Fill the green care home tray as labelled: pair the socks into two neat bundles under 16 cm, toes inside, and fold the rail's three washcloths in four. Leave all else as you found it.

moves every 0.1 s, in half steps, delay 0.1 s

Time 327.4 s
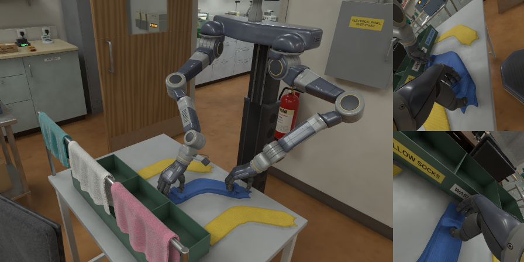C527 R480692481500600500423500436047t515516625i521578625m504577625r487578622l472579609e477607566 L548692495500600500596500471048t515485624i521421625m504421625r488421621l472420609e633594489

R500502503 L506508502
R500502503 L504508501
hold
Li500501500
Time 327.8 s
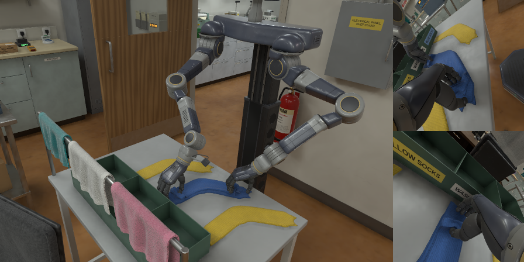C527 R480693481500600500423500436047t515516625i521578625m504577625r487578622l472579609e477607566 L549693495500600500596500471049t515485624i521421625m504421625r488421621l472420609e634596490

hold
hold
R497498500t500509500i500492500m500491500r500491500l500491500 L500502503t500495500i500505500m500505500r500505500l500504500
R496498499t500513500i500488500m500488500r500488500l500488500 L498502503
R494498498t500512500i500488500m500487500r500488500l500488500 L498502503t500495500i500505500r500505500l500505500
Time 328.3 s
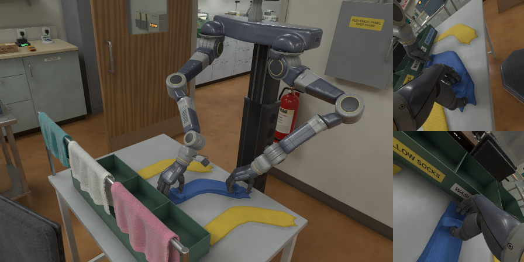C527 R479693480500600500423500436038t515520625i521573625m504572626r487573622l472574609e477607566 L548694495500600500596500471044t515483624i521423625m504423625r488423622l472422609e634596490

R494498498t500503499i500498499m500499499r500494500l500495500 L498502503t500496500i500505500m500504500r500505500l500505500
R494498498t501510498i500495499m500497499r500494500l500495500 L498502503t500496500i500505500m500504500r500505500l500505500
R495498496t500501500i500499500m500499500 L498502503t500496500i500505500m500504500r500505500l500505500
R495500496t500508498i500495499m500496499r500496500l500496500 L498502503t500496500i500505500m500504500r500505500l500505500
